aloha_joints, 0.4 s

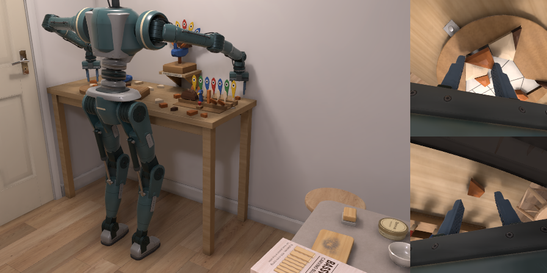R joints 74 38 -98 44 -86 69 157, 575 -395 47, 0 0 -100, 49 -87 0, 53. L joints 65 93 -98 99 -94 57 45, 305 528 60, 0 0 -100, 61 -79 0, 46. Torso joints 481. Base. Camera -1442 -1465 643, 78 51 -36, 54 -84 0
[1.130, 1.620, -1.704, 1.723, -1.642, 1.001, 0.783, 0.42, 1.296, 0.667, -1.717, 0.773, -1.496, 1.198, 2.735, 0.48, 0.481, 0.000, 0.000, 0.000]

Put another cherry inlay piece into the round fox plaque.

[1.116, 1.605, -1.714, 1.715, -1.649, 0.978, 0.794, 0.39, 1.296, 0.667, -1.717, 0.773, -1.496, 1.198, 2.734, 0.48, 0.481, 0.000, 0.000, 0.000]
